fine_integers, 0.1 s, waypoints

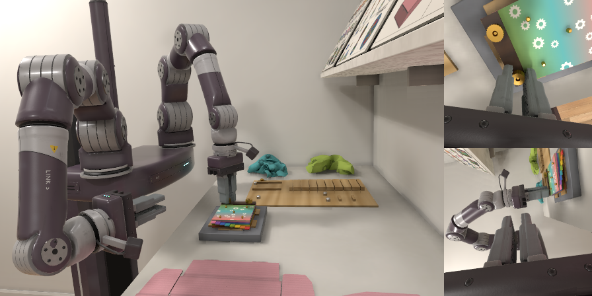R 290 -334 147, 26 97 2, 0 2 -100, 12. L 317 -15 62, -1 0 -100, -42 -91 0, 17. Base. Camera 658 -898 356, -36 92 -16, 93 36 -6
29049,-33421,14725,-15444,2033,-2041,1158,31720,-1512,6170,-30667,6677,109,1697,0,0,0

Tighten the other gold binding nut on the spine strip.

29014,-33415,14722,-15527,2026,-2051,1158,31740,-1522,6194,-30728,6461,88,2397,-4,9,-5
